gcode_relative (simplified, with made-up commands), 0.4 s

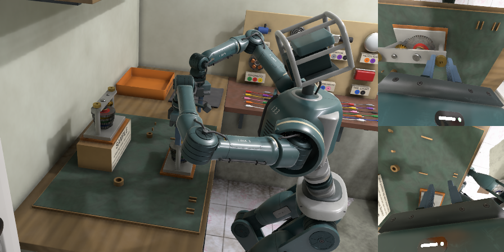R 447 -148 155, 1 0 -100, -83 -56 -1, 34. L 427 133 164, 0 0 -100, 4 100 0, 27. Base. Camera 134 1255 825, 20 -86 -46, -96 -27 8

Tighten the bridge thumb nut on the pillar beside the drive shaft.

T2 G91 G1 X0.0 Y-0.1 Z-0.3 A0.0 B0.1 C-23.2 S42.2
